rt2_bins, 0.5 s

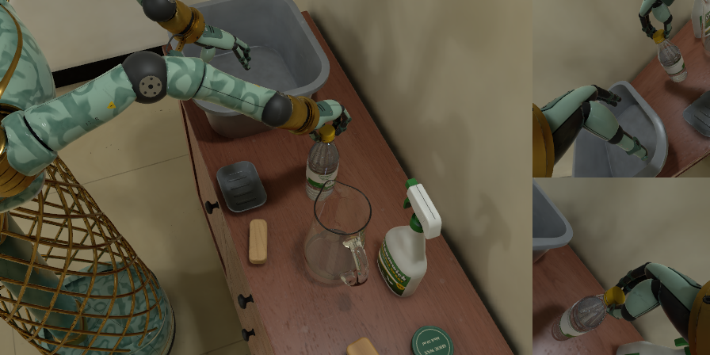R 604 -148 212, 17 4 -98, 97 18 18, 25, tips 12 20 104, 18 58 105, 3 56 105. L 458 42 245, 0 0 -100, -100 0 0, 81, tips 13 10 103, 18 -89 104, 3 -89 105. Camera 273 -723 1042, 19 52 -83, 94 -34 0

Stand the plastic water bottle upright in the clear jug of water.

0 129 132 171 128 130 124 224 129 130 128 128 126 128 128 128 128 129 128 128 128 128 128 0 128 128 128 128 128 128 128 128 128
